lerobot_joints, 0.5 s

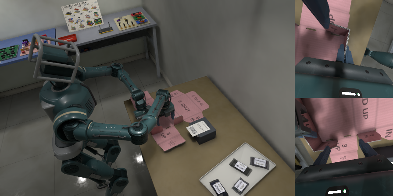R joints 86 28 -92 81 87 -85 -45, 526 -133 84, 0 0 -100, 99 14 0, 90. L joints 72 15 -90 95 74 -59 -2, 421 -100 42, 6 -47 -88, -99 -13 0, 3. Torso joints 367. Base. Camera 274 -1013 1113, 14 73 -67, 95 -29 -12
{"right_j1.pos": 85.6, "right_j2.pos": 28.5, "right_j3.pos": -92.5, "right_j4.pos": 81.0, "right_j5.pos": 87.0, "right_j6.pos": -85.0, "right_j7.pos": -45.2, "right_grip.pos": 81, "left_j1.pos": 72.1, "left_j2.pos": 14.8, "left_j3.pos": -90.2, "left_j4.pos": 94.7, "left_j5.pos": 73.7, "left_j6.pos": -58.6, "left_j7.pos": -2.2, "left_grip.pos": 2, "t1.pos": 366.5, "forward.pos": 0.0, "left.pos": 0.0, "turn_left.pos": 0.0}

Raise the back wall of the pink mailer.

{"right_j1.pos": 88.5, "right_j2.pos": 16.5, "right_j3.pos": -91.7, "right_j4.pos": 55.6, "right_j5.pos": 91.1, "right_j6.pos": -89.3, "right_j7.pos": -58.9, "right_grip.pos": 81, "left_j1.pos": 71.6, "left_j2.pos": 14.7, "left_j3.pos": -90.5, "left_j4.pos": 94.2, "left_j5.pos": 73.7, "left_j6.pos": -58.1, "left_j7.pos": -2.8, "left_grip.pos": 0, "t1.pos": 365.5, "forward.pos": 0.0, "left.pos": -0.1, "turn_left.pos": 0.0}
